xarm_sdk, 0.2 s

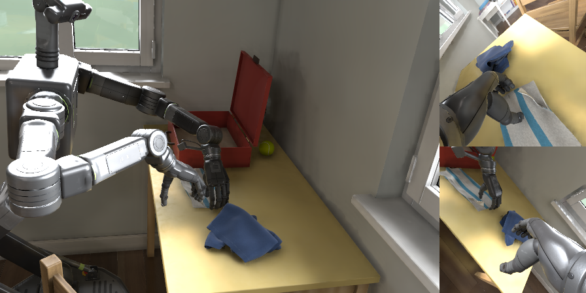R 385 -306 162, -1 1 -100, 94 34 0, 81, tips 15 -1 124, 21 94 126, 4 95 125, -12 95 122, -27 94 107. L 521 -100 17, 0 1 -100, -10 100 1, 61, tips 14 -9 124, 21 -85 125, 4 -85 125, -13 -85 122, -28 -87 109. Base. Camera 225 -1330 818, 22 88 -43, 97 -21 8
right.set_servo_cartesian([385.1, -306.1, 162.2, -179.8, -0.4, 109.8])
right.set_gripper_position(714)
right.move_thumb(14.9, -1.0, 124.3)
right.move_index(20.9, 94.5, 125.6)
right.move_middle(3.9, 94.8, 125.3)
right.move_ring(-12.4, 95.1, 121.8)
right.move_little(-27.1, 94.0, 107.4)
left.set_servo_cartesian([521.5, -100.3, 16.6, 179.4, 0.1, -174.5])
left.set_gripper_position(542)
left.move_thumb(14.5, -8.8, 124.5)
left.move_index(21.1, -84.9, 125.1)
left.move_middle(4.1, -85.1, 125.2)
left.move_ring(-12.8, -85.5, 121.8)
left.move_little(-27.9, -87.4, 109.5)
base.move(0.0, 0.0, 0.0)

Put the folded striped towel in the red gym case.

right.set_servo_cartesian([385.0, -306.0, 162.2, -179.8, -0.4, 109.8])
right.move_index(20.9, 93.7, 125.4)
right.move_middle(3.8, 95.3, 125.3)
right.move_ring(-12.4, 94.9, 121.8)
right.move_little(-28.2, 96.2, 107.2)
left.set_servo_cartesian([521.7, -100.2, 14.0, 179.4, 0.0, -174.5])
left.set_gripper_position(544)
left.move_thumb(14.5, -8.5, 124.5)
left.move_index(21.1, -85.1, 125.1)
left.move_middle(4.1, -85.3, 125.2)
left.move_ring(-12.8, -85.7, 121.8)
left.move_little(-27.7, -86.6, 109.5)
